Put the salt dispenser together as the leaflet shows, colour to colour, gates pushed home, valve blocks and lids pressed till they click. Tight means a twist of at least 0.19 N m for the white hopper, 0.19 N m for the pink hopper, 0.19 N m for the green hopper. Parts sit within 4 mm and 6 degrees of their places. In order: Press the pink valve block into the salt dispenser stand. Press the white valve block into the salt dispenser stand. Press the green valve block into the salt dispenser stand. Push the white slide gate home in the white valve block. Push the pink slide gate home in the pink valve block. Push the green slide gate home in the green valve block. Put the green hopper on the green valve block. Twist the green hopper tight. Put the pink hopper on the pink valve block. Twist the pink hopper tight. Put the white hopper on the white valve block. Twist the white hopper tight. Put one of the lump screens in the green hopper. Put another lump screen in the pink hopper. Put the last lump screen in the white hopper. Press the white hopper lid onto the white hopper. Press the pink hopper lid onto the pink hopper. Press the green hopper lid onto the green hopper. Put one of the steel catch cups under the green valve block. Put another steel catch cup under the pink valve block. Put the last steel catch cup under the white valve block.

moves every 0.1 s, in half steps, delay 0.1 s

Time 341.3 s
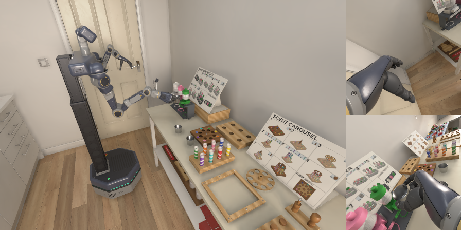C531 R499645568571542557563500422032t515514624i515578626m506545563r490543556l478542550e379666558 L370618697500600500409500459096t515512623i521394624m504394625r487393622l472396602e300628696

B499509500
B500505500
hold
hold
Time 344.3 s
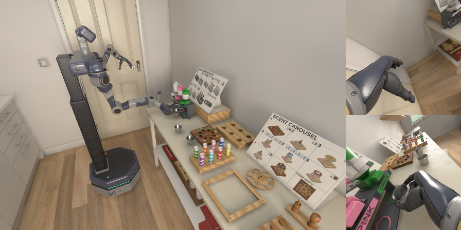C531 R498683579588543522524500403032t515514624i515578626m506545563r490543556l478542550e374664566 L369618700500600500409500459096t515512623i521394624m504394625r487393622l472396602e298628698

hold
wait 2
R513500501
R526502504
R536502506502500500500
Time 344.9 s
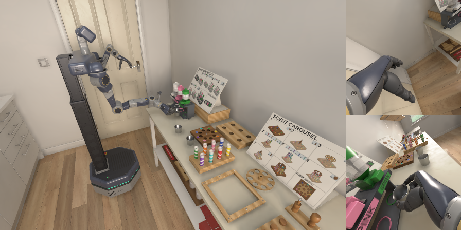C531 R501683580588543522524500403032t515514624i515578626m506545563r490543556l478542550e377663568 L369618700500600500409500459096t515512623i521394624m504394625r487393622l472396602e298628698

R541502509
R543502508
R543500506
R541500509
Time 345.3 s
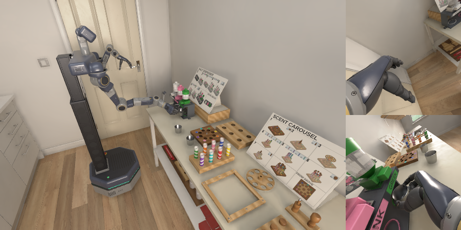C531 R511684582588542522524501403032t515514624i515578626m506545563r490543556l478542550e386659572 L369618700500600500409500459096t515512623i521394624m504394625r487393622l472396602e298628698

R539500509
R532502507
R523506503
R510508500
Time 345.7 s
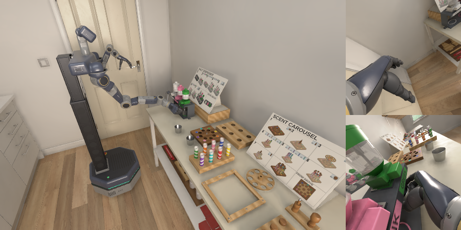C531 R518685584588542522524501403032t515514624i515578626m506545563r490543556l478542550e394655574 L369618700500600500409500459096t515512623i521394624m504394625r487393622l472396602e298628698

R501508498
hold
hold
hold
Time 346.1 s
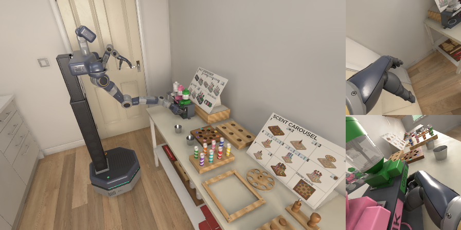C531 R518686584588542522524501403034t515513624i515579626m506545563r490543556l478542550e395655574 L369618700500600500409500459096t515512623i521394624m504394625r487393622l472396602e298628698

Rt501511499i501489499
Rt500504500i500496500
Rt500499500i500501500
Rt500498500i500502500
Rt500497500i500503500
Rt500496500i500504500
Rt500495500i500506500m500499505r500498504l501498502
Rm500500506l501498505
Rt500498500m500500506r500498507
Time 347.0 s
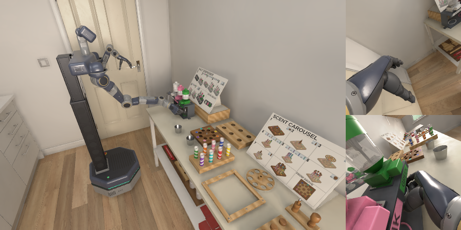C531 R518687584588542522524501403041t515508624i515585626m506544566r490542558l479540552e395655574 L369618700500600500409500459096t515512623i521394624m504394625r487393622l472396602e298628698

Rm500500506r500500504l500499506
R495498497m500499505r500500504
R482498494l500500503e482506502
R467498490r500500502e465514498
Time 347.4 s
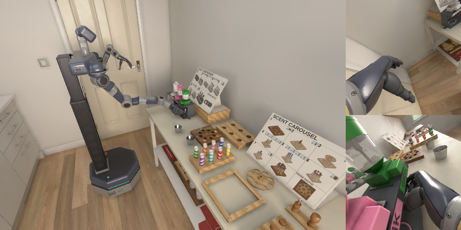C531 R518686584588542522524501403043t515507624i515586626m506543573r490541564l478539558e393656574 L369618700500600500409500459096t515512623i521394624m504394625r487393622l472396602e298628698

R452498487e452524489
R442498483r500499501e446528482
R442498481r500499501e445526476
R445498478
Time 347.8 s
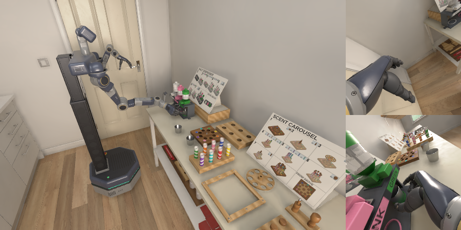C531 R507686581588542523524501403043t515507624i515586626m506543574r490541565l478539559e381661570 L369618700500600500409500459096t515512623i521394624m504394625r487393622l472396602e298628698

R456496453500498500500
R469492423500494500500
R483488403500492500500
R491486395500492498500
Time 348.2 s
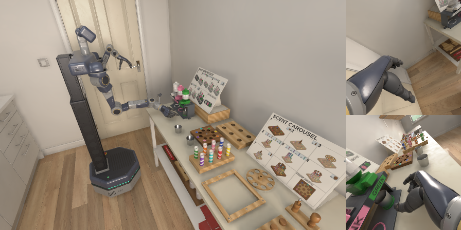C531 R498685569587542525527501404043t515507624i515586626m506543574r490540566l478539559e371667558 L369618700500600500409500459096t515512623i521394624m504394625r487393622l472396602e298628698

R493486393500492498500
R492488391500492500500
R493488393500490500500
R491488393500490500500
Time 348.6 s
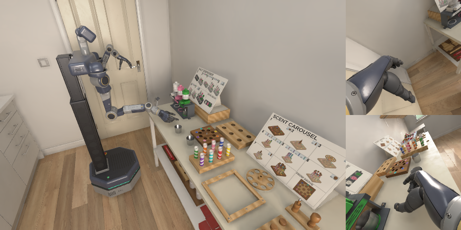C531 R497682545585542531534500406043t515507624i515586626m506543574r490540566l478539559e367669547 L369618700500600500409500459096t515512623i521394624m504394625r487393622l472396602e298628698

R492492397500492500500
R493498403500492500500
R494502423
R496504448500496500500
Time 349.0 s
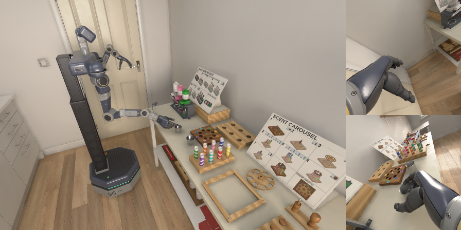C531 R496681524583542536539500408043t515507624i515586626m506543574r490540566l478539559e367669545 L369618700500600500409500459096t515512623i521394624m504394625r487393622l472396602e298628698

R498502474
hold
hold
hold
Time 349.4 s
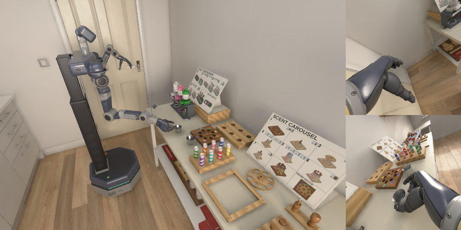C531 R495681519583542537541500409043t515507624i515586626m506543574r490540566l478539559e367669545 L369618700500600500409500459096t515512623i521394624m504394625r487393622l472396602e298628698

hold
R504510501
R511518503
R516522506
R516524506
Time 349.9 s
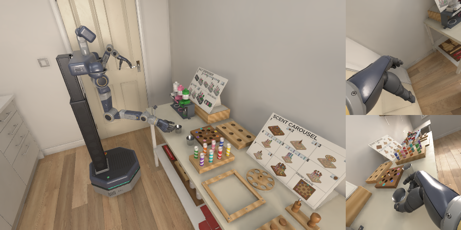C531 R497684520583542537541500409043t515507624i515586626m506543574r490540566l478539559e370669547 L369618700500600500409500459096t515512623i521394624m504394625r487393622l472396602e298628698

R514520505
R511516503
R506508501
hold
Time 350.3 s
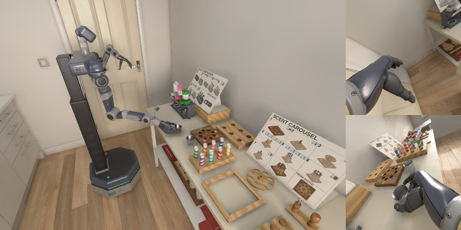C531 R500688521583542537541500409043t515507624i515586626m506543574r490540566l478539559e372669548 L369618700500600500409500459096t515512623i521394624m504394625r487393622l472396602e298628698

hold
Rt500503500i500498500
Rt500504500i500497500
Rt500504500i500497500
Rt500504500i500497500
Rt500504500i500496500
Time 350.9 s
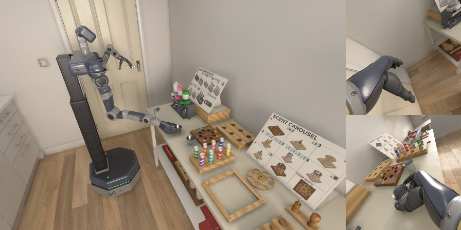C531 R500688521583542537541500409037t515511624i515583626m506543574r490540566l478539559e372668548 L369618700500600500409500459096t515512623i521394624m504394625r487393622l472396602e298628698

Ri500496500
Rt500503500i500496500
Rt500503500i500495500
Rt500501500i500498500
Rt501506499i501493499m500500499r500500499
Rt501511498i502489498m500500497r500500497l501500497
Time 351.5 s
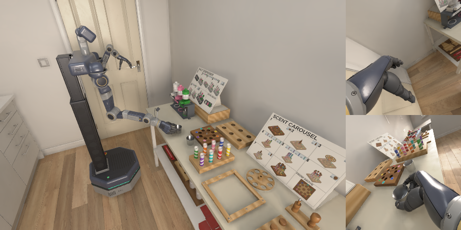C531 R500688521583542537541500409033t515513625i515579626m506543574r490540566l478539559e372668548 L369618700500600500409500459096t515512623i521394624m504394625r487393622l472396602e298628698

Rt501513498i502487498
R498496500t501515498i501487498m500500497r500500497
R498482500m500500497r500500497l501500498
R496470507m500500497l500501498
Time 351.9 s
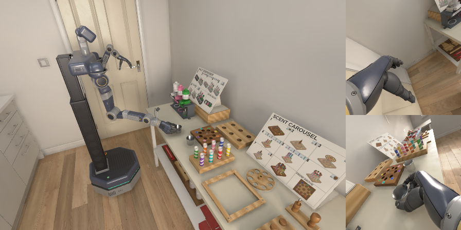C531 R500688521583542537541500409031t515515624i515578625m506543570r490540562l479539556e372669548 L369618700500600500409500459096t515512623i521394624m504394625r487393622l472396602e298628698

R488474542i501487498m500500497r500500497l500500498
R479486575m500500497l500500498
R475494592m500500497r500501497l500501498e461502474
R473496599
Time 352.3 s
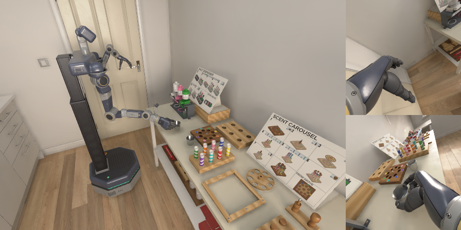C531 R497683533583543537541500409031t515515624i515578625m506543566r490540559l479540553e366669546 L369618700500600500409500459096t515512623i521394624m504394625r487393622l472396602e298628698

R473496599m500501498l500501498
R473498599500500500500r500501499
R473500599
R471500600m500501499r499501499l500501499
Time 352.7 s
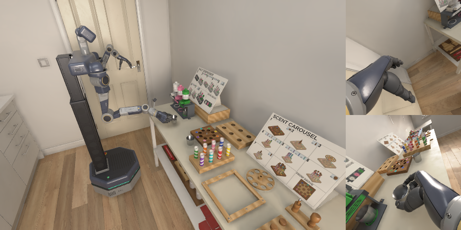C531 R491683555583543536540500409031t515515624i515578625m506544564r490541557l478541551e363669541 L369618700500600500409500459096t515512623i521394624m504394625r487393622l472396602e298628698

R471500600
R473500599
R473500599
R478498596
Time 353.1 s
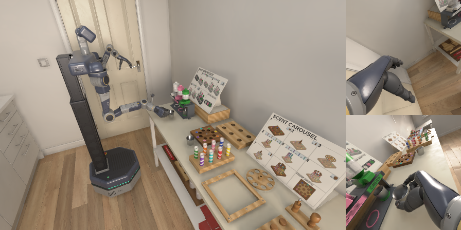C531 R485683578583542536540500409032t515515624i515578625m506545563r490542556l478542551e365669546 L369618700500600500409500459096t515512623i521394624m504394625r487393622l472396602e298628698

R499500582
R524502564e516486576
R535502541
R532500521
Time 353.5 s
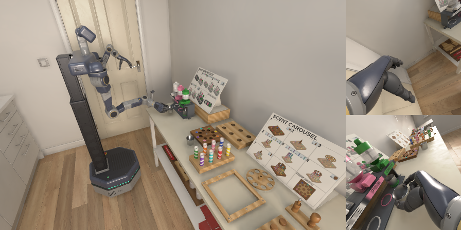C531 R486683595583543537541500409032t515515624i515578625m506545563r490542556l478542551e368666561 L369618700500600500409500459096t515512623i521394624m504394625r487393622l472396602e298628698

R519498504
hold
hold
R498500499
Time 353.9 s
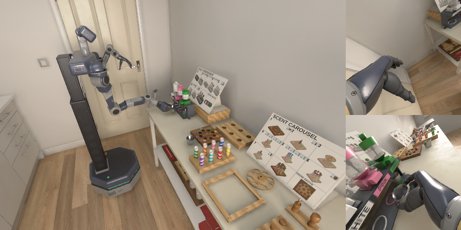C531 R490683597583543537541500409032t515515624i515578625m506545563r490542556l478542551e370665563 L369618700500600500409500459096t515512623i521394624m504394625r487393622l472396602e298628698

hold
R502500500
R511500502
R522502507
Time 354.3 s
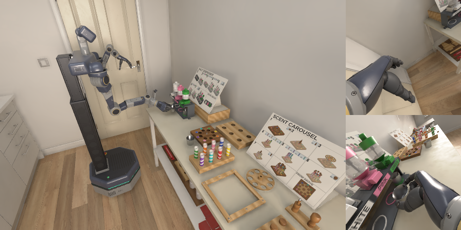C531 R490684597583543537541500409032t515515624i515578625m506545563r490542556l478542551e371665564 L369618700500600500409500459096t515512623i521394624m504394625r487393622l472396602e298628698

R534502512
R541502517502500500500
R541502517
R541502515
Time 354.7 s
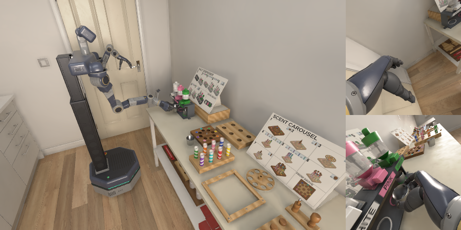C531 R498684601583542537541500409032t515515624i515578625m506545563r490542556l478542551e378661571 L369618700500600500409500459096t515512623i521394624m504394625r487393622l472396602e298628698

R538500513
R536500514
R530502511
R523504509
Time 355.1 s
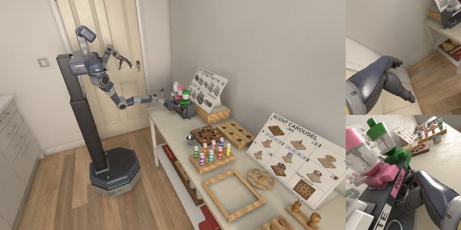C531 R507685605583542537541501409032t515515624i515578625m506545563r490542556l478542551e386657576 L369618700500600500409500459096t515512623i521394624m504394625r487393622l472396602e298628698

R511508503
R501508498
R497504497
hold
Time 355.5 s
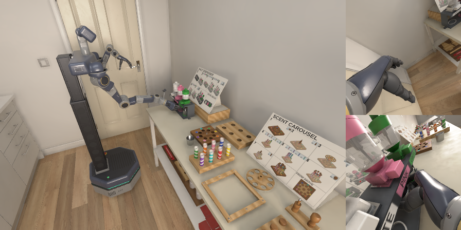C531 R509687606583542537541501409032t515515624i515577625m506545563r490542556l478542551e388656576 L369618700500600500409500459096t515512623i521394624m504394625r487393622l472396602e298628698

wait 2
Rt500507499i501493499
Rt499500500i499500500
Rt500498500i500501500
Rt500497500i500503500
Rt500497500i500504500
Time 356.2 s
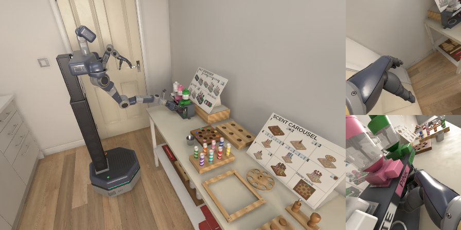C531 R509687606583542537541501409035t516512624i515580625m506545563r490542556l478542551e388656576 L369618700500600500409500459096t515512623i521394624m504394625r487393622l472396602e298628698

Rt500494500i500506500m500499503r500499502l500499501
Rt500496500i500505500m500499507r501497503l501497503
Rm500498507r500499506l500499504
Rm500500506r500500504l500499503
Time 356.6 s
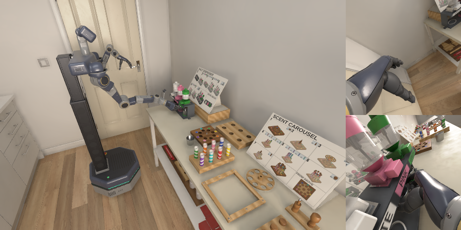C531 R509687606583542537541501409042t515508624i515586625m506543569r490540560l478540553e388656576 L369618700500600500409500459096t515512623i521394624m504394625r487393622l472396602e298628698

Rm500500504r500499503l501499506
R492498494m500500503r500500502
R476498487m500500502r500500502
R460498481r500500502
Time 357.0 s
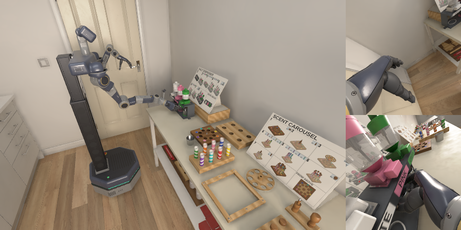C531 R507687605583542537541501409042t516507624i515586625m506543574r490540564l479539559e385658575 L369618700500600500409500459096t515512623i521394624m504394625r487393622l472396602e298628698

R451496477r500500502e452522481
R447498476
R444498474
R457498459
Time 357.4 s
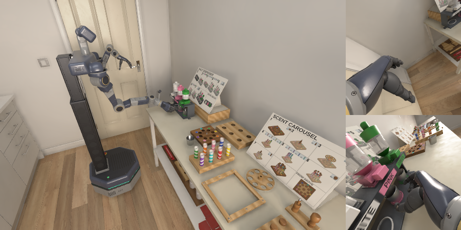C531 R495686600583542537541501409042t516507624i515586625m506544574r490540565l479539559e374663568 L369618700500600500409500459096t515512623i521394624m504394625r487393622l472396602e298628698

R478496435
R498496414
R511496403
R518494397
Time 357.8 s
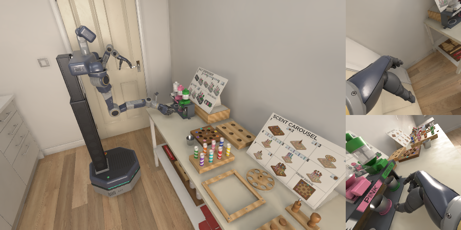C531 R494686582583542537541501409042t515507624i515586625m506544574r490540565l479539559e370667557 L369618700500600500409500459096t515512623i521394624m504394625r487393622l472396602e298628698

R520494396
R520494396
R520494396
R520494396
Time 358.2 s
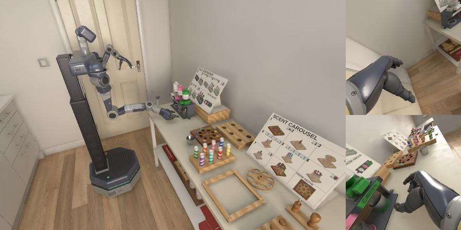C531 R499685560583542537541501409042t515507624i515586625m506544574r490540565l479539559e369668552 L369618700500600500409500459096t515512623i521394624m504394625r487393622l472396602e298628698

R520494396
R518494397
R518494397
R520494396
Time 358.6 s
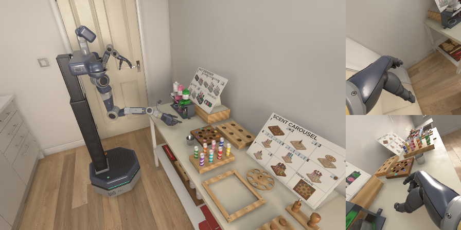C531 R504684537583542537541501409042t515507624i515586625m506544574r490540565l479539559e373668551 L369618700500600500409500459096t515512623i521394624m504394625r487393622l472396602e298628698

R520494396
R518496397498500500500
R518496395
R519494392
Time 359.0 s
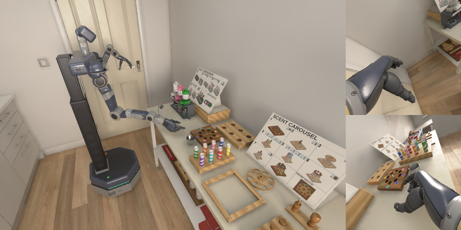C531 R509683515583543537541500409042t515507624i515586625m506544574r490540565l479539559e382667546 L369618700500600500409500459096t515512623i521394624m504394625r487393622l472396602e298628698

R520494394
R518494397
R517494399
R514494414
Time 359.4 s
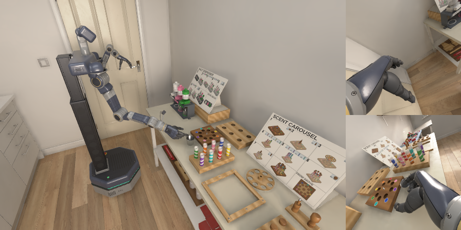C531 R514682492582543537541500409042t515507624i515586625m506544574r490540565l479539559e393664536 L369618700500600500409500459096t515512623i521394624m504394625r487393622l472396602e298628698

R510496438
R504498464
R501498485
hold
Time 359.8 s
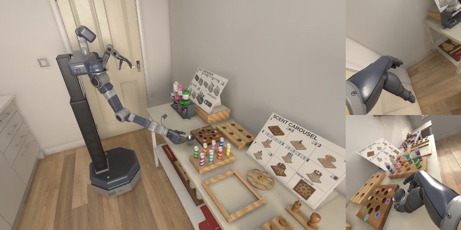C531 R516681483582543537541500409042t516507624i515586625m506544574r490540565l479539559e397662531 L369618700500600500409500459096t515512623i521394624m504394625r487393622l472396602e298628698

hold
R498500499500500498500
R498500499
hold
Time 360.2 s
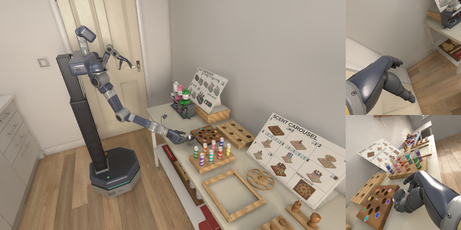C531 R516681483583542537541500409042t515507624i515586625m506544574r490540565l479539559e397662531 L369618700500600500409500459096t515512623i521394624m504394625r487393622l472396602e298628698

R498498500
R500504502t499497500i500503500
R508512506
R514518507
R516524508t500499500i500501500
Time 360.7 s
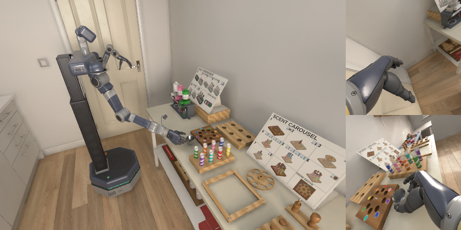C531 R517683484583542537541500409046t515505624i515588625m506544574r490540565l479539559e398662530 L369618700500600500409500459096t515512623i521394624m504394625r487393622l472396602e298628698

R516522506
R514518505
R507512502
hold
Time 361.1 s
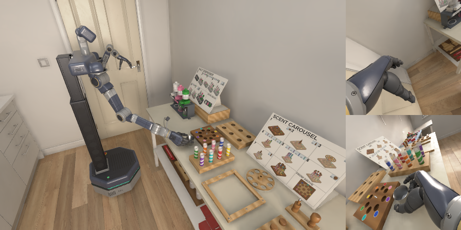C531 R521688486583542537541500409047t515504624i515589625m506544574r490540565l479539559e400661529 L369618700500600500409500459096t515512623i521394624m504394625r487393622l472396602e298628698

hold
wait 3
R498498500
R499498502
hold
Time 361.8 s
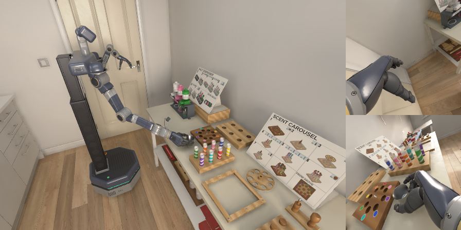C531 R521688486583542537541500409047t515504624i515589625m506544574r490540565l479539559e400661529 L369618700500600500409500459096t515512623i521394624m504394625r487393622l472396602e298628698

hold
hold
Rt500506500i500495500
hold
Rt500506500i500495500
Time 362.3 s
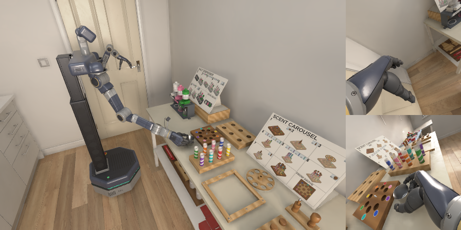C531 R521688486583542537541500409041t515509624i515585625m506544574r490540565l479539559e400661529 L369618700500600500409500459096t515512623i521394624m504394625r487393622l472396602e298628698

Rt500505500i500495500
Rt500504500i500495500
Rt500504500i500495500
Rt500504500i500495500
